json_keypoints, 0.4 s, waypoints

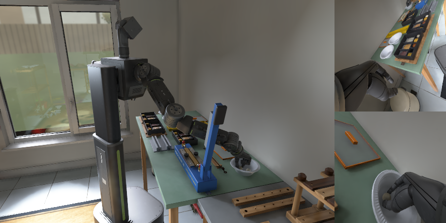R 251 -720 23, 0 0 -100, 96 -27 0, 8, tips 12 24 105, 13 53 105, 5 37 60, -8 34 53, -18 33 48. L 424 442 140, -1 0 -100, -50 86 0, 5, tips 12 -26 104, 13 -52 106, 5 -36 63, -9 -34 55, -18 -33 50. Base. Camera -680 -1140 652, 66 68 -32, 71 -70 -2
{"right": {"points": [251.0, -720.2, 143.3, 237.3, -716.6, 23.3, 264.7, -724.2, 23.3], "thumb": [12.5, 23.8, 104.6], "index": [12.7, 53.2, 105.2], "middle": [5.1, 36.5, 59.8], "ring": [-8.1, 34.1, 53.1], "little": [-17.7, 32.8, 48.2]}, "left": {"points": [424.7, 441.8, 259.9, 417.7, 452.8, 139.9, 430.5, 430.9, 139.8], "thumb": [12.5, -26.1, 104.1], "index": [13.3, -51.9, 105.6], "middle": [5.4, -36.2, 62.7], "ring": [-8.5, -33.7, 55.1], "little": [-18.2, -32.9, 49.7]}, "base": [0.0, 0.0, 0.000]}

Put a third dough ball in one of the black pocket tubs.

{"right": {"points": [253.7, -700.1, 208.1, 243.7, -698.3, 88.1, 263.2, -702.5, 88.1], "thumb": [12.5, 27.4, 103.9], "index": [12.8, 50.1, 104.5], "middle": [5.0, 36.4, 59.8], "ring": [-8.2, 34.2, 53.0], "little": [-17.5, 32.8, 48.1]}, "left": {"points": [424.6, 441.9, 259.9, 417.7, 452.9, 140.0, 430.4, 430.9, 139.9], "thumb": [12.5, -26.0, 104.1], "middle": [5.4, -36.2, 62.8], "ring": [-8.6, -34.4, 55.2], "little": [-18.0, -33.0, 49.7]}, "base": [0.1, 0.1, 0.000]}
